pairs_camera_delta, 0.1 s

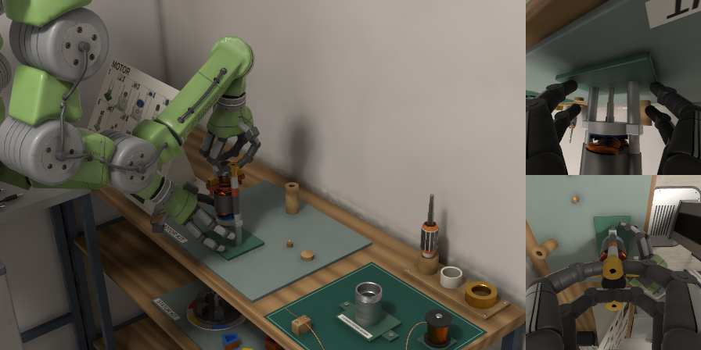R -72 -18 1614, -5 82 57, -80 31 -52, 17, tips 18 -16 131, 18 16 131, -18 6 127, -18 -5 126. L -87 119 1703, 78 51 37, -14 -43 89, 92, tips 18 54 147, 18 -54 147, -18 -54 147, -18 54 147. Base. Camera 927, -5 -89 -46

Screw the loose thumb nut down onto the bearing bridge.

R: position x=+8 y=-2 z=+4 rotation rx=+1.1 ry=+19.0 rz=+9.6 grip=-15 thumb thumb_x=+1 thumb_y=+27 thumb_z=-22 index index_x=+0 index_y=-40 index_z=-36 middle middle_x=+0 middle_y=-28 middle_z=-26 ring ring_x=+0 ring_y=+27 ring_z=-25 | L: position x=-3 y=+12 z=+8 rotation rx=+1.8 ry=-0.9 rz=+1.0 grip=+1 thumb thumb_x=+0 thumb_y=-3 thumb_z=+0 index index_x=+0 index_y=-3 index_z=+1 middle middle_x=+0 middle_y=-1 middle_z=+0 ring ring_x=+0 ring_y=+0 ring_z=+0 | base forward=+0 left=+0 turn_left=+0.0
